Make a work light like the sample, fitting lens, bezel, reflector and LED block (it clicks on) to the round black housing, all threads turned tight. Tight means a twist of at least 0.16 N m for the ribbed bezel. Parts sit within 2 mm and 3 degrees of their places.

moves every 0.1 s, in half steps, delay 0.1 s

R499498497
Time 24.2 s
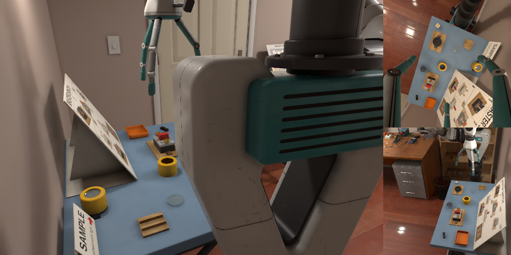C521 R484531408500600500404500472175t500404700i583548700m417548700e574472414

B495499500
B484496500
B469492500
B456489500
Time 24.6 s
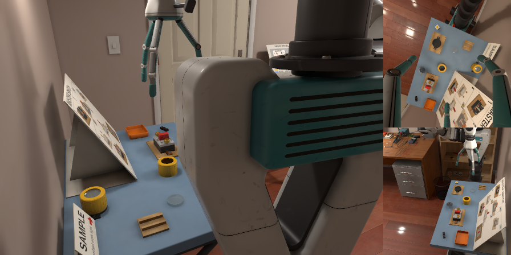C521 R487532403500600499404500472175t500404700i583548700m417548700e578472408

B448488500
B445487501
B448488501
B456490500
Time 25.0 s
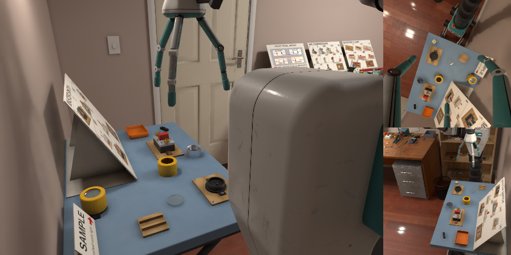C521 R499531382500600500404500472175t500404700i583548700m417548700e590472388

B468493500
B483496500
hold
hold
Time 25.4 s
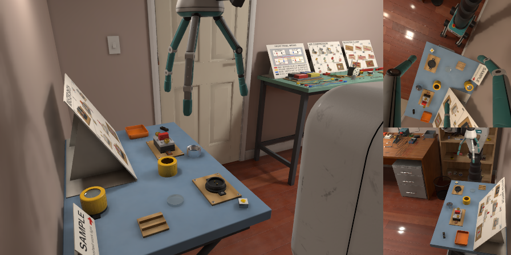C521 R504531374500600500404500472175t500404700i583548700m417548700e593472380

hold
R499496493
hold
hold
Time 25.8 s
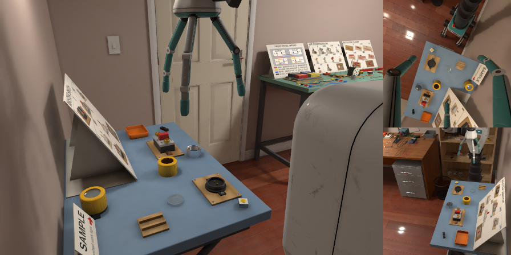C521 R503531375500600500404500472175t500404700i583548700m417548700e593472380

hold
hold
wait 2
R503508499500508500500t500504500i497498500m503498500
R509518500500520500500t500509500i492495500m508495500
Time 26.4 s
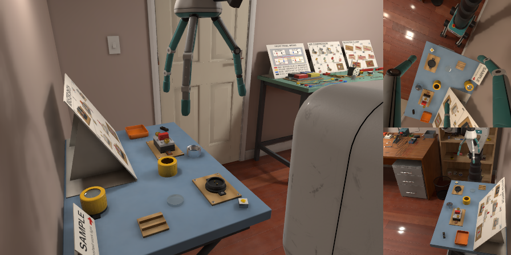C521 R503531375500600500404500472175t500404700i583548700m417548700e594472381

R517534501500534500500t500512500i490494500m510494500
R523546502500546500500t500511500i490495500m510495500
R528554502500554500500t500511500i490495500m510495500
R530558503500558500500t500511500i490495500m510495500e538508500
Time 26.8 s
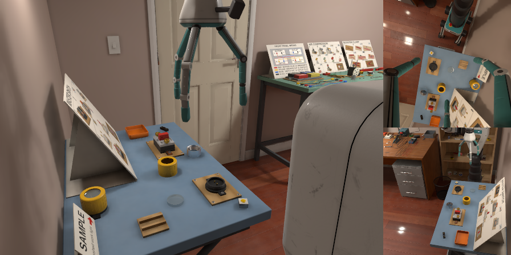C521 R507538376500600500400500494151t500418700i571541700m429541700e598474381

R530558503500558500500t500511500i491494500m509494500
R530558503501558498500t500511500i491494500m509494500
R530558503501558498500t500511500i491494500m509494500
R529558505500558500500t500511500i490495500m510495500
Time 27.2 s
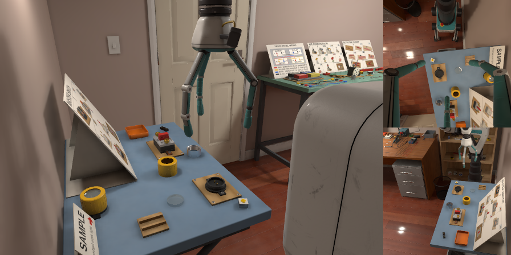C521 R512549377500600500404500529123t500433700i559534700m441534700e604475381

R529558505500558500500t500511500i490495500m510495500
R530558503500558500500t500511500i490494500m510494500e531510499
R528558502500558500500t500511500i490494500m510494500
R528556502500558500500t500512500i490494500m510494500
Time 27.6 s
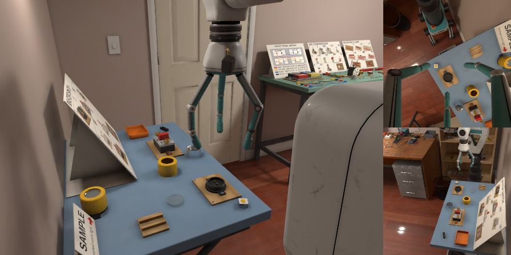C521 R518559378500600499421501561094t500447700i547527700m453527700e609477381

R530556503500558500500t500512500i490494500m510494500
R531558506500558500500t500512500i490494500m510494500
R529558505502558501500t500512500i489494500m511494500
R530558503502558501500t500512500i489494500m511494500e524518500
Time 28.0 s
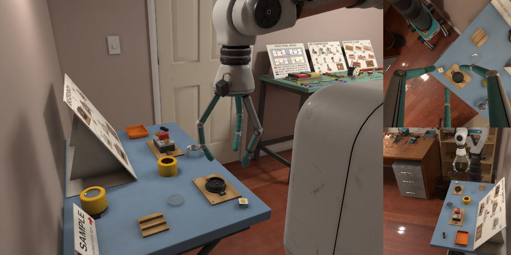C521 R523570379500600499448501585065t500462700i534520700m466520700e613480382

R528558502501558498500t500506500i490494500m510494500e521516501
R528558502500558500500t500505500i495497500m505497500e521518501
R527558504500556500500t500504499i497498499m503498499
R527558504500552500500t500510498i491495497m509495497
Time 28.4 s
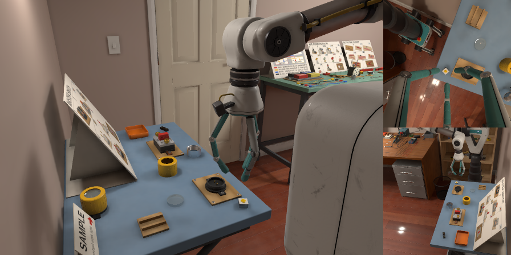C521 R528581380500600499481501598042t500472700i524514700m476514700e617483382

R520558501500540500500t500501500i499500500m501500500
R513554500500526500500
R505542498
R501530498t500498500
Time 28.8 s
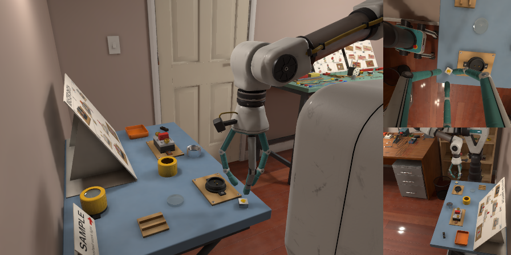C521 R532591381500600499504501600038t500475699i522513699m478513699e618488384

hold
hold
hold
hold
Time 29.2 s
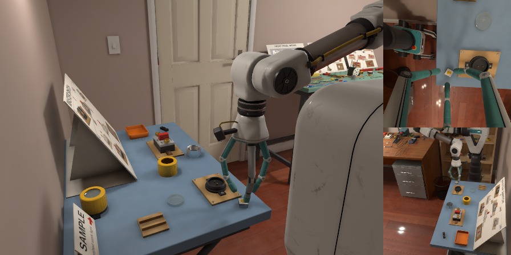C521 R532594381500600499504501600040t500473699i522513700m478513700e618489384

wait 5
R497496496
hold
hold
hold
R498508499503500499500t500502500i499499500m501499500
R498518499t500504499i495496498m505496498
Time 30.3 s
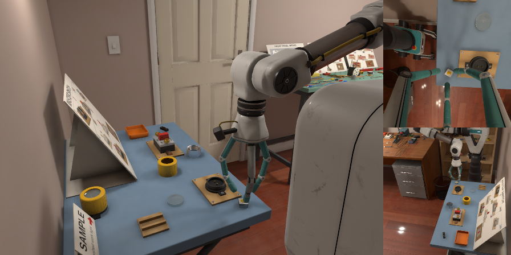C521 R532594381500600499504501600040t500473699i522513700m478513700e618489384

R498532499t500501500i499499500m501499500
R499538502e497520507
R499534502
R500524500
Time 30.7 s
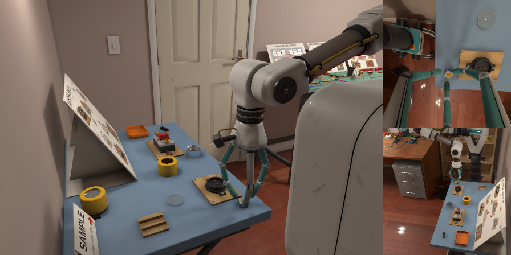C521 R532599381500600500504500600036t500475699i521512699m479512699e616492386

R497512496
hold
hold
R499498497t500502500i498499500m502499500
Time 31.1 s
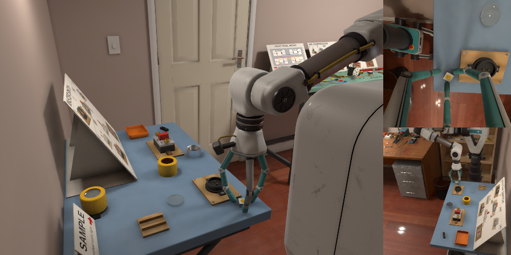C521 R532602381500600500504500600036t500475699i521512699m479512699e616493386

Rt500505500i496498500m504498500
Ri496498500m504498500
Rt500504500i496498500m504498500
Rt500501500i498499500m502499500
R499498497500502500500t500505499i493496498m507496498
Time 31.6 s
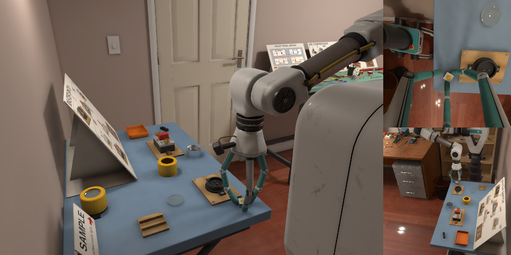C521 R532602381500600500504500600026t500481699i517510700m483510700e616493386

Rt500506498i491495497m509495497
Rt500507498i491495497m509495497
hold
hold
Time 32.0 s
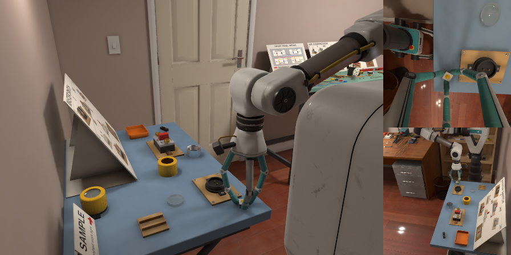C521 R532602381500600500505500600019t500486698i515507699m485507699e616493386

hold
Rt500502500i491497498m509497498
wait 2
Rm509497497
hold
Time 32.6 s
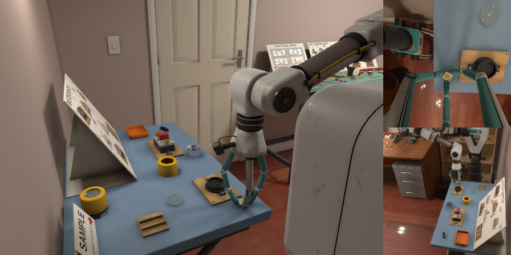C521 R532602381500600500505500600019t500486698i515507699m485507699e616493386

hold
R498486499i491498497
R498472499500498500500m509498497
R493448505500494500500
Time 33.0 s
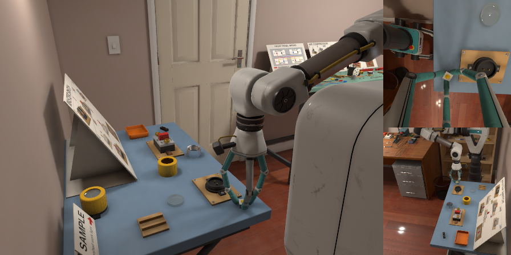C521 R532601381500600500505500600019t500486698i515507699m485507699e616493385

R485432513500488500500
R471432528503478499500
R460446541501468498500e474474499
R453468551501460498500
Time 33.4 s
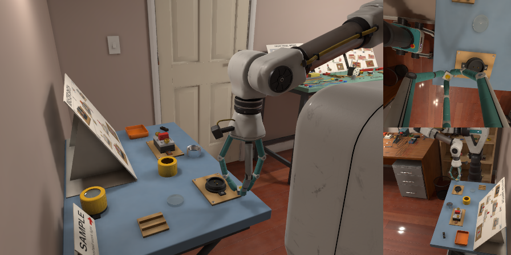C521 R529591385500600501496499600019t500486698i515507699m485507699e614488384

R449482555500456500500
R450496554500456500500
R453500553502460501500
R463514540503468499500
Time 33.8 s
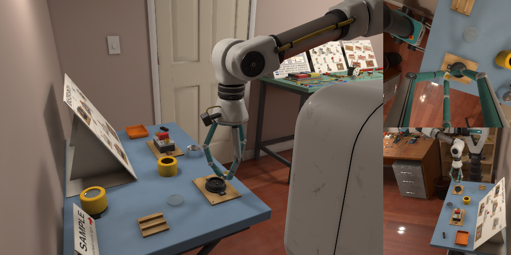C521 R520588395500600500470500595019t500486698i515507699m485507699e607489387

R474526525503480499500
R486530511502490501500
R494524504
R498514499
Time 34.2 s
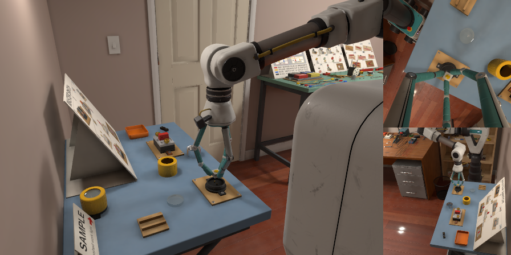C521 R516592400500600501459499591019t500486698i515507699m485507699e603493388

hold
hold
hold
hold
Ri490498497
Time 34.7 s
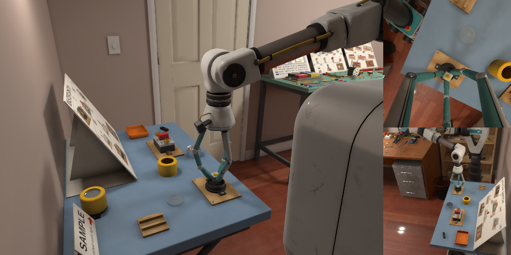C521 R516594400500600501459499591019t500486698i515507699m485507699e603493388

hold
hold
R499504497
R502508496501500498500
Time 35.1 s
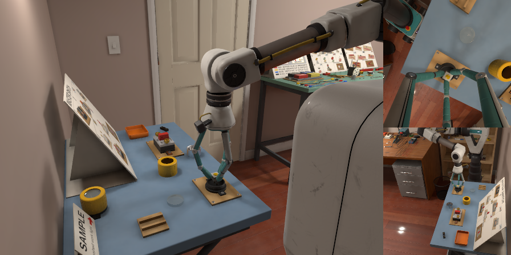C521 R516594400500600501459499591019t500486698i515507699m485507699e603493388

R502512496
R499510497e497502501
R498510499m509499497
R498508499
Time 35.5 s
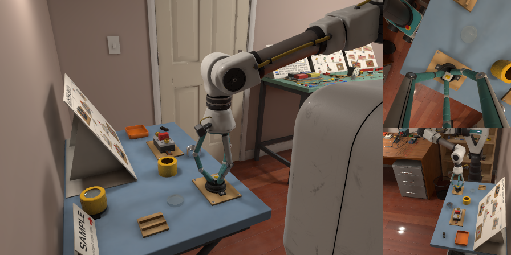C521 R516596400500600502459499591019t500486698i515507699m485507699e602494389

R499506497
Ri491498497m509498498
hold
R499502497
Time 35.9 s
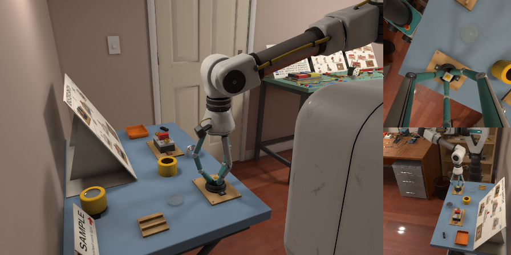C521 R516597400500600502459498591019t500486698i515507699m484507699e602494389

Rt500502499
hold
Ri491499498
hold
Rm509499498
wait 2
R499496497500496500500
R500490496500488500500
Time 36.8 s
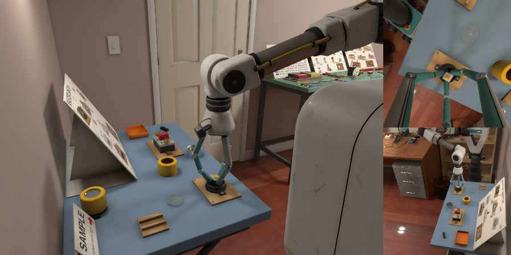C521 R516597400500600502458498591019t500486698i515507699m484507699e602494389

R500490496502462501500
R500492496503434499500i491498497m510498497
R501496498503408499500e511508501
R501496498503392499500
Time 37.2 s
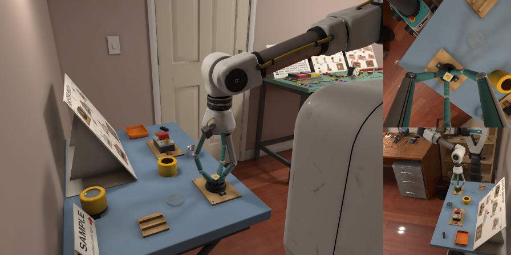C521 R516596400500600503430498572019t500486698i515508699m484508699e604495389

R500498500502384501500
R501498498500382500500e515512501
R502498501500384500500
R499496502500388500500
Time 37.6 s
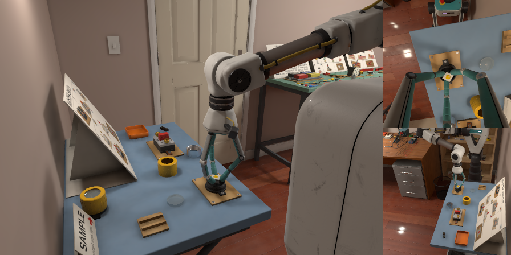C521 R517596400497600502400497509019t500486698i515508699m484508699e606496389

R500500500500404500500
R500502500500426500500e508510502
R500506500500458500500
R498508499503482499500t500501500
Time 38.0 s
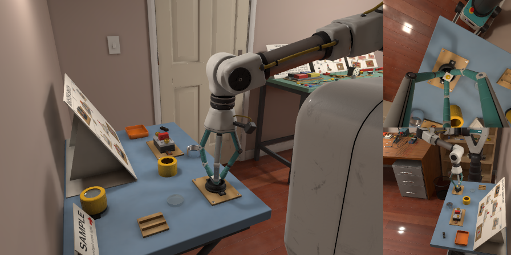C521 R517596400496600500408497461019t500486698i515508699m484508699e607498389

hold
hold
R499500497500500500500
hold
hold
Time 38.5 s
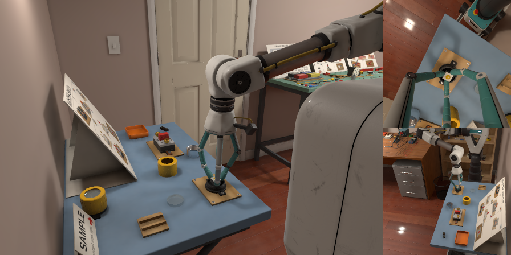C521 R517597400497600501409497459019t500486698i515508699m484508699e607499389

hold
hold
Rt500505498i487495496m514496496
R499498497500498500500t500504499i490496497m511497497
Rt500501500i497499499m504499499
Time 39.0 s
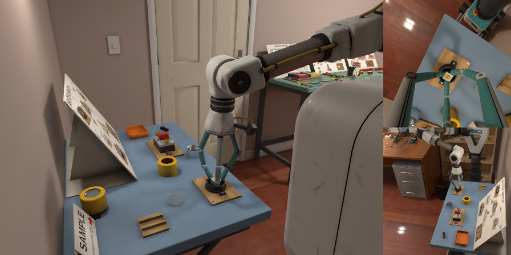C521 R517597400497600501409497459018t500487698i515507699m485508699e607499389

Rt500499500i500501500m499500500
Rt500498500i501501500m498501500
Rt500497500i502502500m498501500
Rt500497500i503502500m498502500
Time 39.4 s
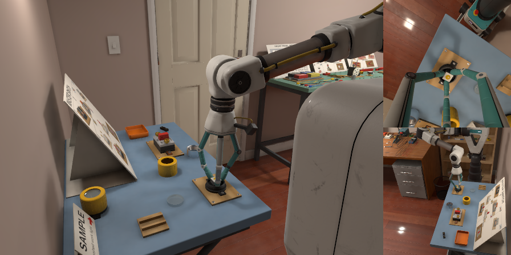C521 R517597400496600501409497458022t500485698i516508699m483508699e607499389

Rt500497500m498502500
Ri503502500m498502500
Rt500497501i503502501m498502500
R499492497t500497501i504502501
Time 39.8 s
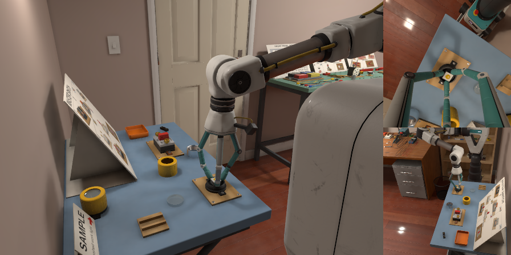C521 R517597400496600501409497458025t500484697i517509698m482509699e607499389

R497484496m498501500
R495478497500500496500t500497501i503502501
R493478497499500493500i500501500m501500500
R492484498t500498500i499500500
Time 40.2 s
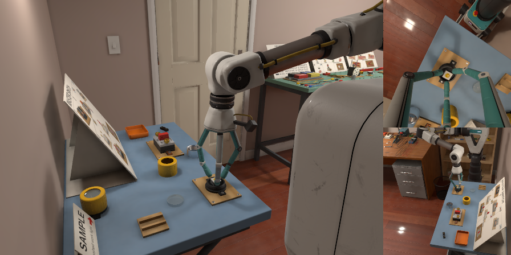C521 R516594400498600501409499458031t500480699i520511699m480511699e605497389

Rt500498501i499500500m501500501
hold
Rt500501501i498500501m501500501
Rt500507500i494497500m506497500
Rt500512500i490494500m511494500
